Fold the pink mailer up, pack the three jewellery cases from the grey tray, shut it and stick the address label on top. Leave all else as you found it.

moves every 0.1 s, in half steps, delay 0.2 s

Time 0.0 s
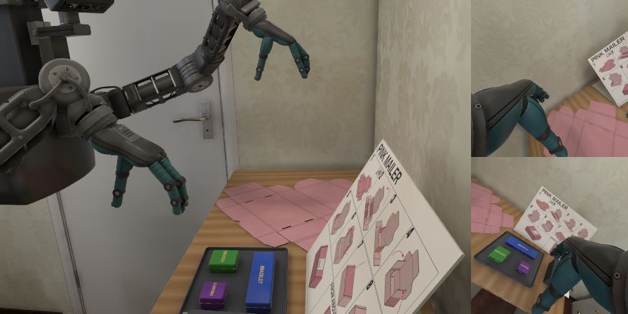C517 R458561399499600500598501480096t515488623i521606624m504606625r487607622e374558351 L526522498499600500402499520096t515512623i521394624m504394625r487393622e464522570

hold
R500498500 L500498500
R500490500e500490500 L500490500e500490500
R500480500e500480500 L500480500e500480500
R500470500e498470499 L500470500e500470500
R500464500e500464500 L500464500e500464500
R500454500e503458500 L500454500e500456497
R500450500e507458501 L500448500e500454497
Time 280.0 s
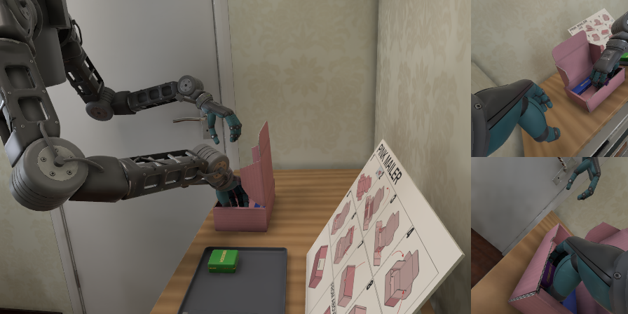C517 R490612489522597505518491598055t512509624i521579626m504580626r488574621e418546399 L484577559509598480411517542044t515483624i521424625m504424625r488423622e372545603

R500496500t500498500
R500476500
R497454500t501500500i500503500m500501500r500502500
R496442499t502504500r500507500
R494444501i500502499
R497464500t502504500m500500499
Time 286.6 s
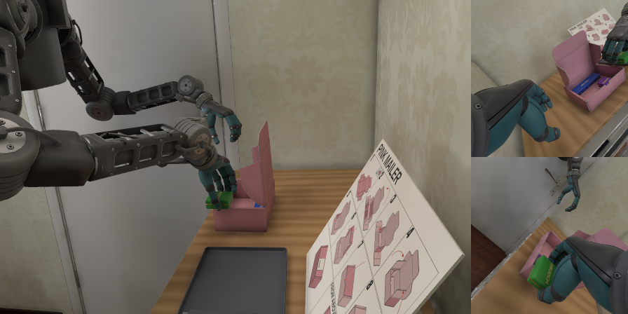C517 R484592475522598505518491598054t514510624i521578625m504579625r487579622e416536383 L484577559509598480411517542044t515483624i521424625m504424625r488423622e372545603

R527502605
R527506603
R525530583
R523558560
R516588531
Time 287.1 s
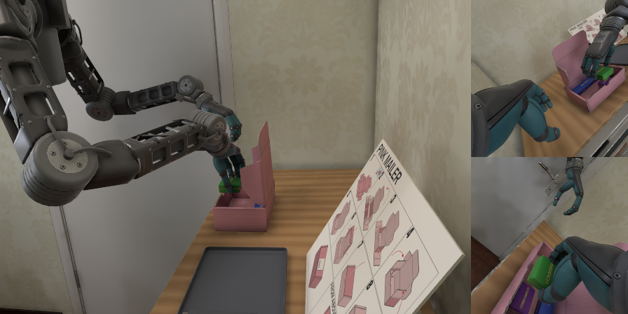C517 R491593502521598505518491598054t514510624i521578625m504579625r487579622e425546406 L484577559509598480411517542044t515483624i521424625m504424625r488423622e372545603

R508594512
R501566498
R500526497
R501502498
hold
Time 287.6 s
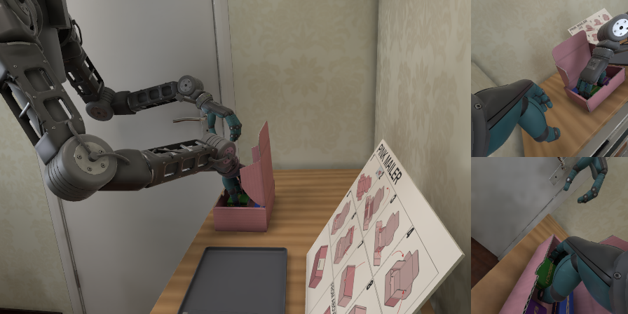C517 R493611508522598505518491598054t514510624i521578625m504579625r487579622e425549413 L483577559509598480411517542044t515483624i521424625m504424625r488423622e372545603

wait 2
R500502500
R500508500
R500512500
R500512500
R500500500
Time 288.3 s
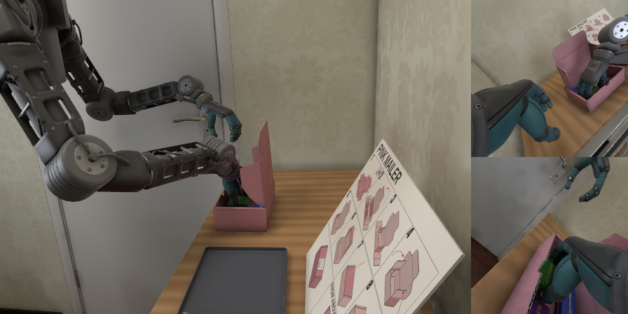C517 R494612508522597505518491598054t514510624i521578625m504579625r487579622e425549414 L484577559509598480411517542044t515483624i521424625m504424625r488423622e372545603

hold
hold
hold
hold
hold
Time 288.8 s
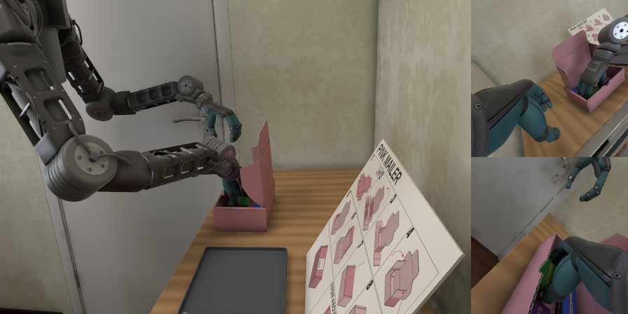C517 R494612508522597504518491598054t514510624i521578625m504579625r487579622e425549414 L484577559509598480411517542044t515483624i521424625m504424625r488423622e372545603

Rt500508500i499496500m500498500
Rt500501500i500499500m500499500r500499500
Rt500498500i500502500m500502500r500502500
R498498499t500496500i500504500m500504500r500504500
Rr500504500
Rr500503500
Rt500499500i500502500m500502500r500503500
Rr500502500
R500492500
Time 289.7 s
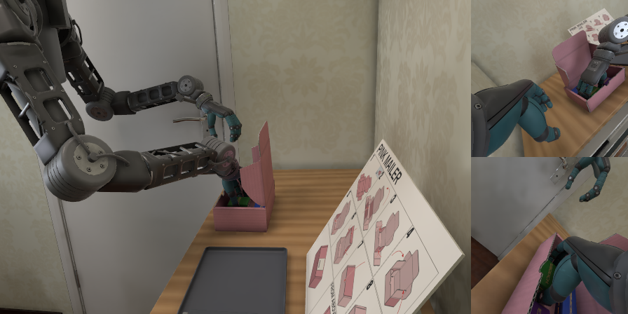C517 R493612507522597505518491598062t514506624i521583625m504583625r487584622e425549413 L484577559509598480411517542044t515483624i521424625m504424625r488423622e372545603

R499470502
R497448500t500502500i500501500m500501500r500501500
R496440499t501503500
R496448499i500501500
R497470500
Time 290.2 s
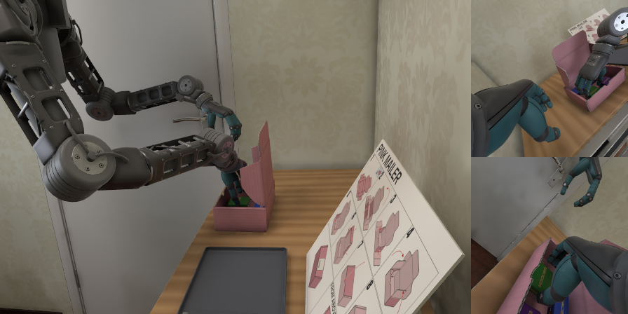C517 R493602507522597505518491598062t514507624i521584625m504585625r487585622e426548411 L484577559509598480411517542044t515483624i521424625m504424625r488423622e372545603

hold
hold
R488464498502508501500t500501500r500499500 L503502487504514498500
R477428494506516502500r500496500 L508502475505528497500
R477420484507526504500t501506500i500497500m500499500 L511502468507534495500
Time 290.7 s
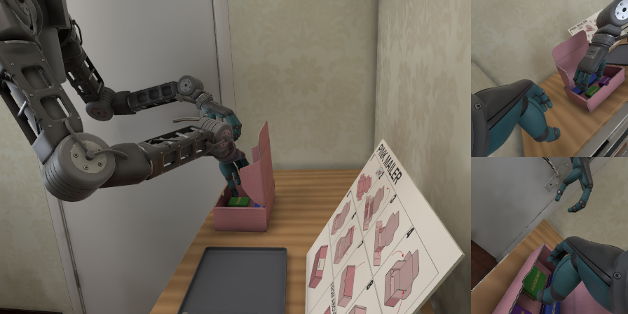C517 R492597507521598505520491598061t515508624i521585625m504585625r487585622e426548410 L484577558509598481412517545044t515483624i521424625m504424625r488423622e373544603

R483440476509534505500i500495500m500495500r500496500 L510504466507534495500
R488452474511538506500t500505500i500495500r500497500 L510504466508534494500
R488456474511538506500t500504500i500495500m500495500r500495500 L508504468508534494500
R490458474511538506500t500504500i500496500m500495500 L508504468508534496500
R490460474512538505500t500504500i500498500m500499500r500495500 L508504468508534496500
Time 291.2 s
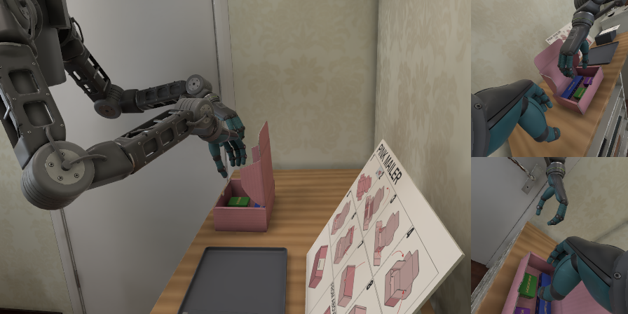C517 R487581502519598507547485587050t515514624i521579625m504580625r487579622e416550405 L486578550508598484431517570044t515483624i521424625m504424625r488423622e382543602

R492460472512538505500i500496500m500496500 L511504468507534495500
R492460472509538505500t500502500i500498500m500499500r500496499 L508504468508534494500
R496456476509538505500t500506500i500495500m500497500 L508504468508534494500
R501454477507540504500t500504500i500496500m500495500r500497500 L508506468508534494500t500498500i500501500r500501500
R507452479507540501500t500499500i500499500m499500500 L510508469507534495500t500499500m500501500
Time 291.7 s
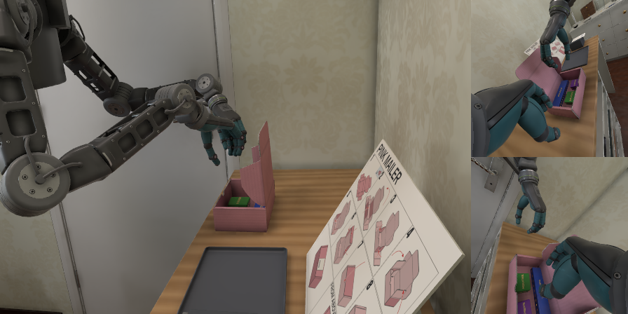C517 R485570496518598510573480565041t515519624i521574625m504576625r487573621e406553406 L488579542509599489456514589044t515483624i521424625m504424625r488423622e392541599

R512452482506540499500t500503500i500497500m500498500 L508508468509534495500t500499500m500501500r500502500
R521448484503540500500t500502500i500499500m500498500 L510508469509534495500t500494500i500503500m500502500
R527444486501540498500t500504500i500497500m500498500r500499500 L510508466509534492500t500497500i500503500m500504500r500503500
R533444488501538498500t500501500i500499500m500497500 L508510468508534491500t500495500m500502500
R533446488501538498500t500503500i500497500m500499500e539502553 L508514468509534492500t500498500i500503500m500504500r500504500
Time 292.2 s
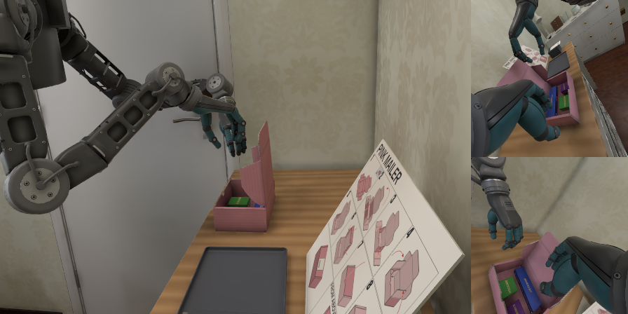C517 R490556491521597507592478531032t515523624i521570625m504572625r487571622e404557417 L491581533512599493488508599036t515478624i521427625m504427625r488426622e402539594

R541450487500540500500t500499500i501500500m500501500e557492541 L508518468509532492500t500496500m500501500
R553456486498540499500t499500500i500501500m500499500e574482527 L510524469508532491500t500499500i500503500m500504500r500503500
R565474487499534502500e575476515 L508534475506526492500t500496499i500503500m500501500
R568492486499526504500e573472503 L505542481505520494500t499500500i500502500m500502500
R556502489500516503500e552478499 L502540488t500501500
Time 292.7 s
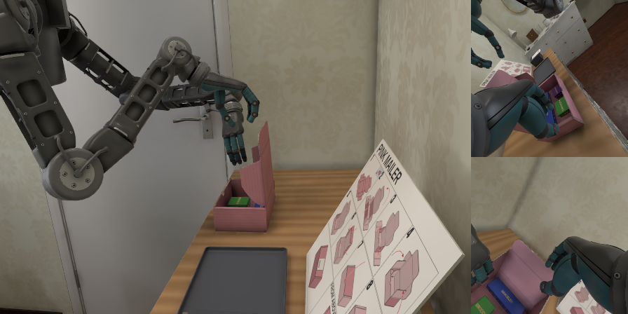C517 R503546487522598500598478500031t515524624i521570625m504570625r487571622e419554427 L493588526518598496515501599028t515474624i521431625m504430625r488430622e410537587

R538504492500510503500e529486503 L501530496501504498500
R521504497 L497518500t500501500
R511500499500502500500 L499508502
hold
L500502500
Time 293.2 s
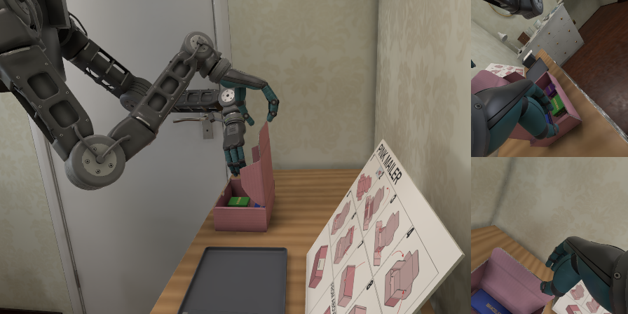C517 R511546486520598499598480494031t515524624i521570625m504570625r487571622e426551427 L493593525519598496518500598029t515475624i521431625m504431625r488431622e411538584

hold
hold
R500522500r500497500 L498520499r500502500
R500542500500500497500t501508498i500496499m500498499r500495500 L497538500t500493498i500504499m500502499r500504500
R500548500t500504500i500495500m500496500 L494544501t500496500i500504500m500504500
R501538498t500504500m500496500r500495500 L499534502t501491498i500505499m500503499r500504500
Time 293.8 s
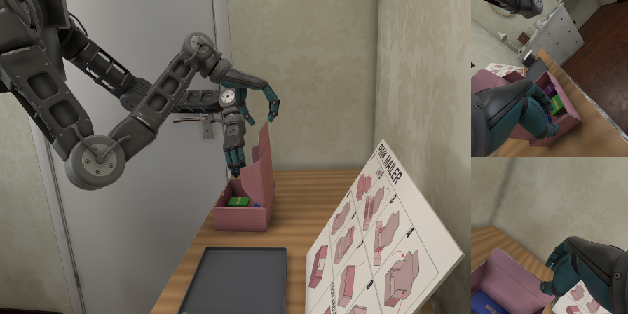C517 R511549486521598499598479494031t515524624i521570625m504570625r487569622e424552426 L493596525519598496519500598029t515475624i521432625m504431625r488432622e411539583

R503532500t500501501i500497501m500496501r500496500 L502528501t500500501i500502500m500503500r500503500
R501528498t500502500i500496500m500496500 L500522500t500499501i500502500m500504500
R500518500i500498500m500499500 L498514499t500495499i500504499m500502500
Rt501514496i500491497m500496498 Lt502478492i499513496m500506498
Rt500505499i500496499m500498500 Lt500495499i500502500m500501500
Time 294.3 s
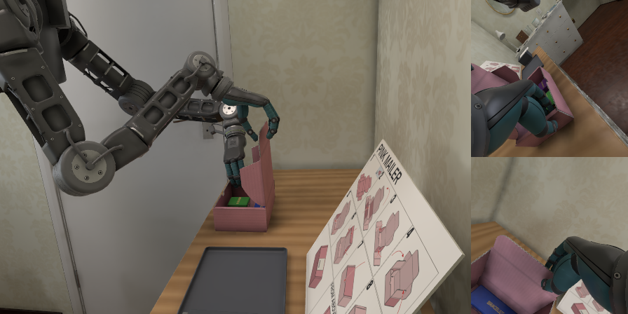C517 R511558486522598499597478494019t515530624i521563625m504564625r487563622e421553425 L493604525519598496518500598017t515469624i521437625m504437625r488437622e410540581

Rt501513496i500492498m500496499r500498500 Lt501489497i500504499m500503499r500504500
Rt500495502i500503501m500501501 Lt502480491i500513495m500505498
Rt501509498i500495499m500497499 Lt504472485i499518492m500508496
Rt502520491i499489495m500494497r500496500 Lt503474486r500506498
Rt504530484i499482492m501490496 Lt503474486i499519492m500509497r500507497
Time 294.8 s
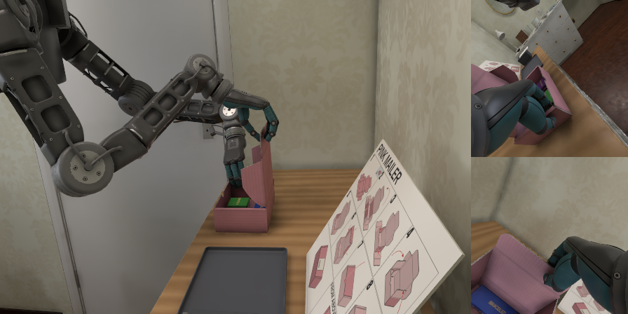C517 R511558486522598499597478494007t516538622i521558624m504561625r487561622e421553425 L493604525519598496518500598005t516460622i521441624m504440624r488439622e410540581

Rt503526486i499483492r500496500 Lt503474486i500520491
Ri499481491m500494498r500497500 L502500501t503473486m501509497
Ri499480491m500493497 Lr501505498
Rt503524487m500492497r500497500 L500500503
Rt502525487i498479491
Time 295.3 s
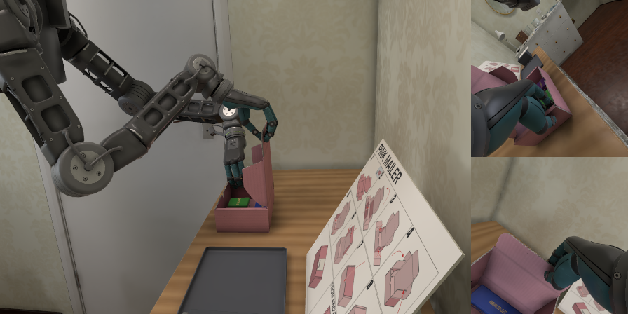C517 R511558486522598499597478494000t517544621i523556624m504556623r487556622e421553425 L493604525519598496519500598003t517460622i525441624m504441624r487441621e410540581

hold
Rt504526486i502478490m500492497r501493497
hold
hold
hold
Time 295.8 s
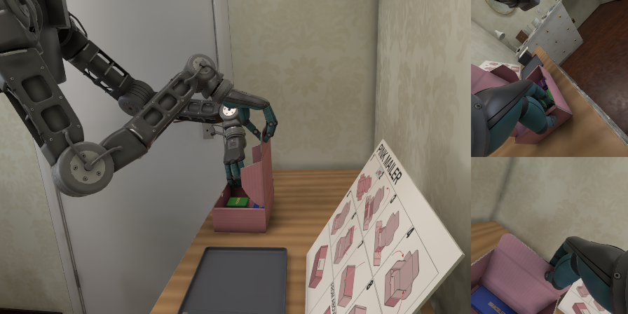C517 R511558486522598499597478494000t516544621i520556624m504555624r487553622e421553425 L493604526519598496519500598004t517460622i525442624m505441624r488441621e410540581

R494502501499502486500 Li494520491r500504499
R487504503497502469500
R482506503498500462500
R483506502498500462500 Lr501505498
R484508500496500461500e463506467
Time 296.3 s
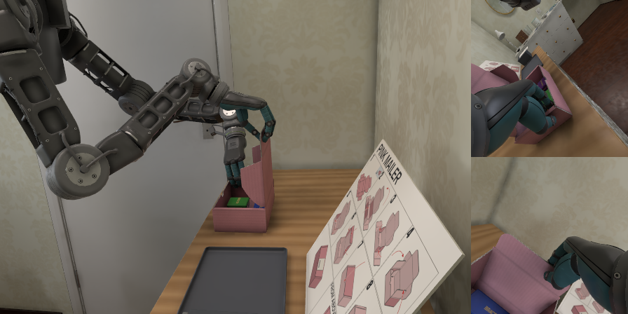C517 R510559486535594498594465494000t516544621i521555624m504555624r487553622e415555421 L493604526519598496519500598004t516460622i522442624m504441624r487441622e410540581

R483510502496502461500t503527485m501492496r501495498e466504469
R486512501498502462500
R487514503499500460500
R489518501497500459500
R490522500496500461500 L500500500
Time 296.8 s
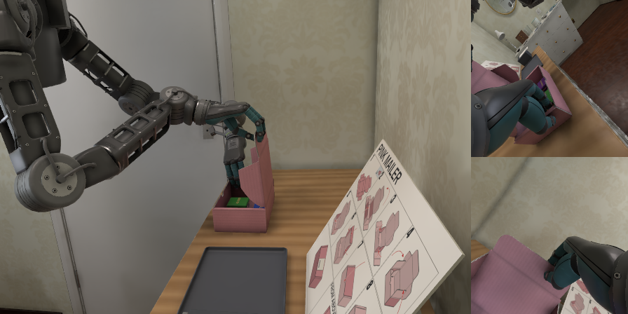C517 R507559486563577496577437495000t516544621i521556625m504555624r487554622e407556414 L493604526518598496519500598004t516460622i522442624m504441624r488441621e410540581

R494526501498502462500
R497530500498500462500t502526487i498477489m501490495
R501536498498500462500
R506542499498500462500
R514548499498500462500t502523487i497476488m500489494r501492497
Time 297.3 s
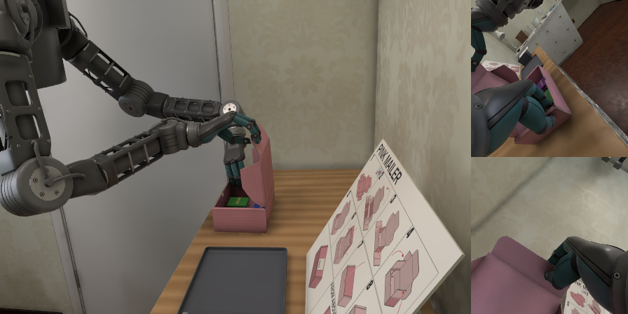C517 R506562487586551494551414497000t516545621i522557625m504556624r487555622e404555412 L493604525519598496519500598004t516460622i522442624m504441624r488441621e410540581

R517548498498500465500
R511536499499500479500
R504520501501500493500t502526486i497478489
hold
hold
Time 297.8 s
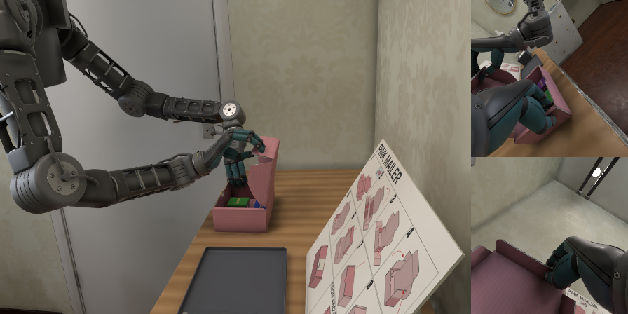C517 R509568486597525493525403499000t516543622i522555625m504555623r487555623e409555415 L493604526519598496519500598004t516460622i522442624m504441624r488441621e410540581

Rt503528485
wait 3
L500498500t503475487i498518492m500507497r500504499
Lt502482492i498514494m500505498r500503499
L500498500t501488496i499509497m500503499r500502499
Lt501496499i502503499m500501500r500501500
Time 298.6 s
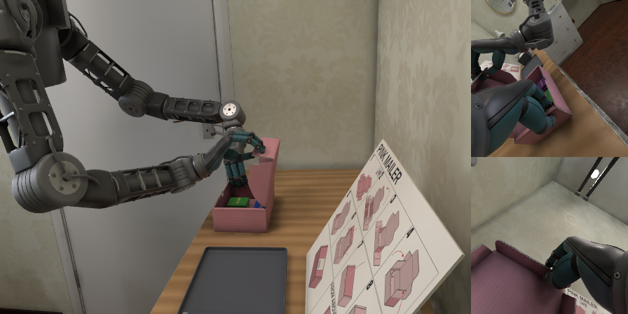C517 R509568486597525493525403499000t516543622i523555625m504555623r487555622e410555415 L493604525518598496519500598004t516460622i520442624m504441624r488441622e410540581

L500498500t500501500i502499500m500499500r500499500
Lt500502500i501497500m500497500r500496500
Lt500502499i501496500m500496499
Lm500497500
L499492502t500507500i500494500m500495500r500493500
L499458504499496502500t500509502i500495501m500496501r500494500
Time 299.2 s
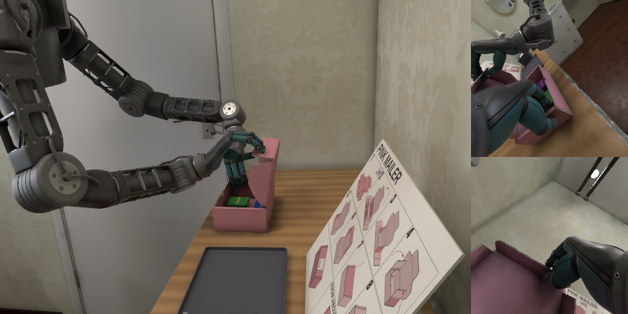C517 R509568486597525493525403499000t516543622i523555625m504555623r487555622e410555415 L493603525519598496518500598011t516464622i521438624m504438624r488437622e410540581

L502422510497490503500t499511502i499494501m500494501r500493500
L506416518495480509500i500496501
L507434526491470514500t499506501i500496501m500495501r500497500
L507452529490466515500i500497500r500498500
L509462530490464515500t500504500i500497500m500497500r500497500
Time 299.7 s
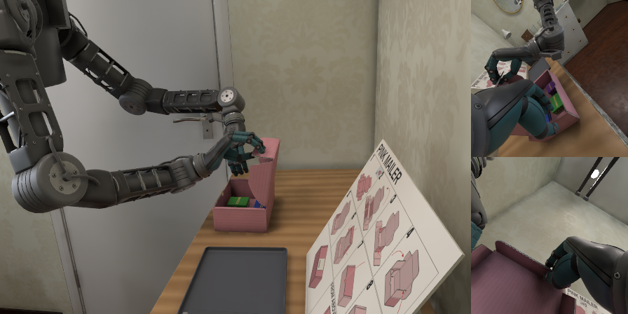C517 R509568486597525493525403499000t516542622i523554625m504555623r487555622e410555415 L494589527515599496509503600029t515475624i521431625m504431625r488429622e409538587

L510466529490464515500m500498500r500498500
L507466529490466515500t500503500i500497500m500498500r500498500
L507464526491466514500
L509466523493464512500t500502500i500498500m500498500r500498500
L513466516494462511500
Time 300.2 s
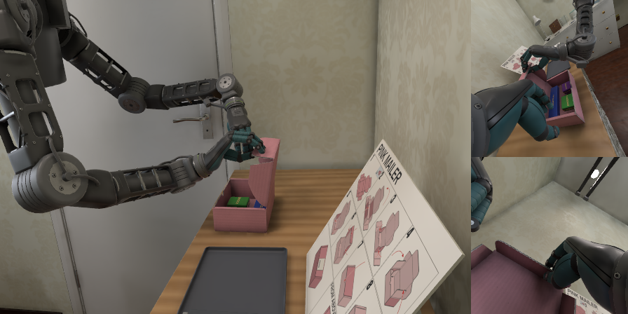C517 R509568486597525493525403499000t516542622i523554625m504555623r487555622e410555415 L495579534504599490477511597038t515480624i521427625m504427625r488426622e406538591

L514464511496462507500i500499500m500498500
L513464506498462506500m500499500
L513464500499462504500r500499500
L514464496500462503500t500501500
Rt504528485i497478489 L516464493500462503500i500499500m500499500
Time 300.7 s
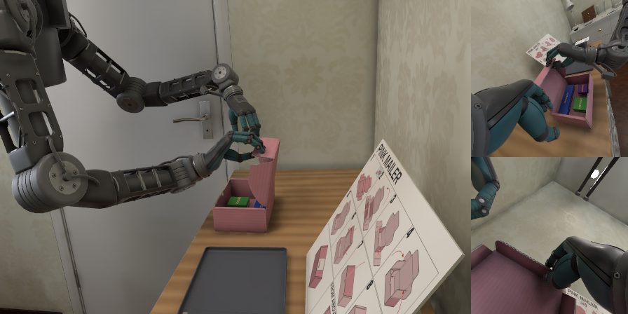C517 R509568486597525493525403499000t516542622i523554625m504555623r487555622e410555415 L499570537501599487446511583042t515482624i521425625m504424625r488424622e404538594

L517464488502460501500
L520464482502460501500
L522468474503462503500
L526472462503462505500
L534478437506464508500
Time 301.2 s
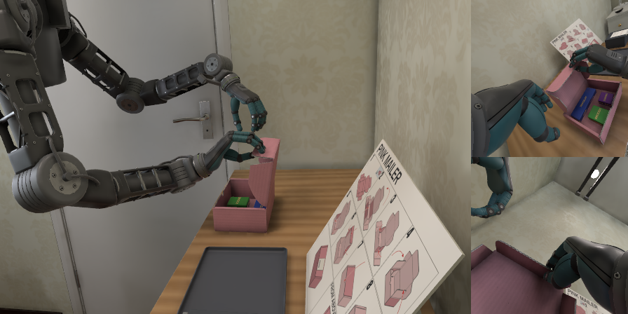C517 R509568486597525493525403499000t516542622i520554625m504555623r487555622e410555415 L503561535503599489420509560043t514482624i521424625m504424625r488424622e406538591

L540486414510466510500i500499500r500499500
L546490398511470512500e577462426
L544494396512472510500e576452423
L540494411511474509500e563454420
L532496420508478506500e546464419
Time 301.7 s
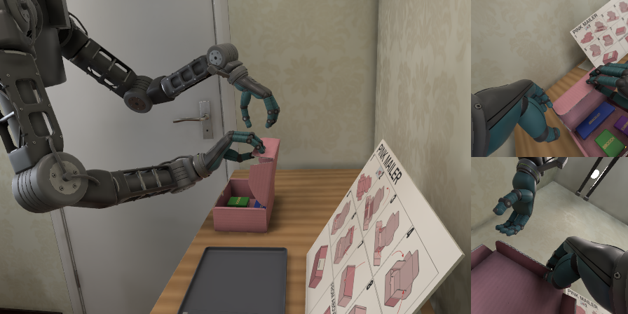C517 R509568486597525493525403499000t516542622i520554625m504555623r487555622e410555415 L513557516497600496406499534044t515482624i521423625m504423625r488423622e422532574

L523496444506484505500t500501500e533468441
L515498463503490503500e524472468
L507500482e516480490
L504500493500498500500e510486500
hold
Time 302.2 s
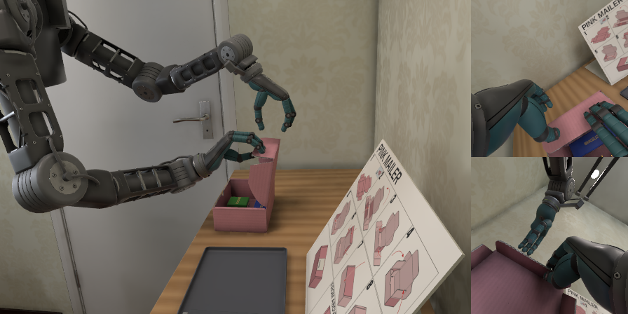C517 R509568486597525493525403499000t516542622i520554625m504555623r487555622e410555415 L520556501492600501402492519045t514483624i521423625m504423625r488423622e430524561

hold
hold
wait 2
L497502500
hold
hold
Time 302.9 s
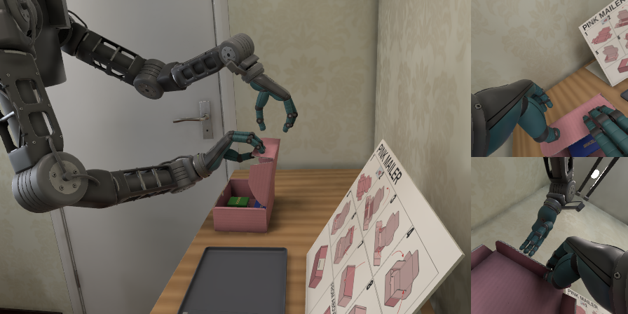C517 R509568486597525493525403499000t516542622i520554625m504555623r487555622e410555415 L520556500492600501402492518045t514483624i521423625m504423625r488423622e431523562

hold
Rt503525487i499481490m501491496 L501518498501500506500t501499500i500501500m500501500r500501500e508490499
Rt503520491i500483492m501493497r501494497 L505536497502500510500r500503500e513480497
Rt502517493i499485493m501494497r501494498 L505544497503502513500t501495500i500503500m500502500e515476494
Rt501515494m500495498r501496498 L504538498501502511500i500505500m500505500r500504500e514476496
Rt500515494i493487494m500497499r501497499 L499530502502500510500t500496500r500503500e511480496
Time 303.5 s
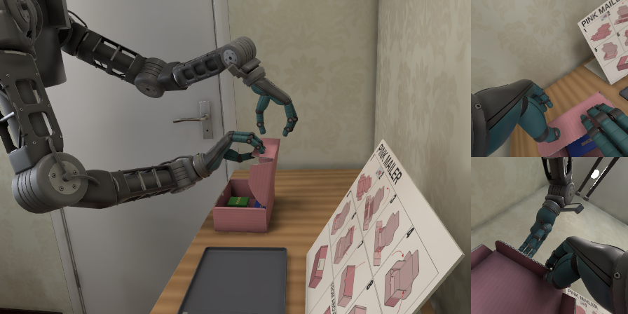C517 R509568486597525493525403498000t517541623i527553624m504554623r487553622e409555415 L520562499487599503403487519042t515482624i521424625m504425625r488425622e433520561

Rt501510496i497490496m500498499r501497499 L496520502502500510500t500496500m500502500r500503500e508484496
Rt501504499i500497499m500499499r500499500 L496512499t499498500i500502500m500501500e508486499
Rt501499500i502501500m500501500r500501500 L499506502501500506500t500496499i500503499m500502499r500502500e507488501
Rt501498500i503503500m500502500r500502500 L499504502t500491498i499507499m500504499r500501500e506488502
Rt501499500i502500500m501500500r500501500 L497504500500500503500t500490498m500504499r500501500e506488502
